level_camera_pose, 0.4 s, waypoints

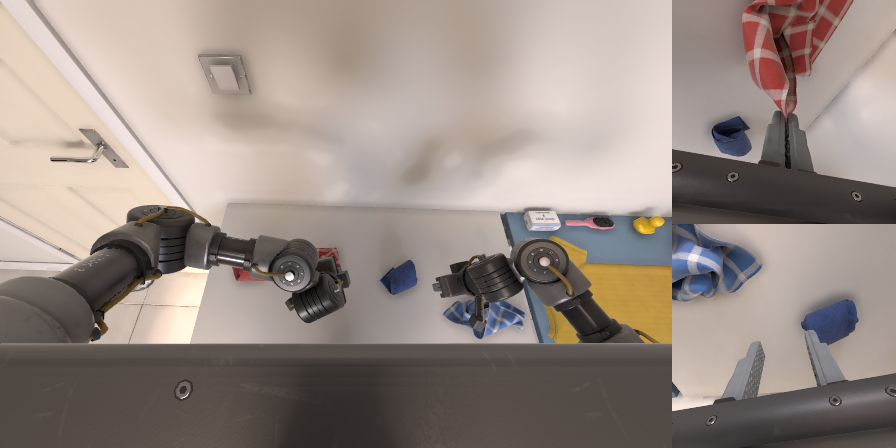R 283 729 240, -7 97 25, -98 -2 -21, 44. L 2 716 268, 18 82 54, -25 -50 83, 2. Base. Head 0 60. Camera 1619, 0 87 50, 100 0 0
R571682310493597525402498479044 L500679317518582554475450583002 B500500500 E500500

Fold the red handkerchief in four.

L507683311516583554480449584005
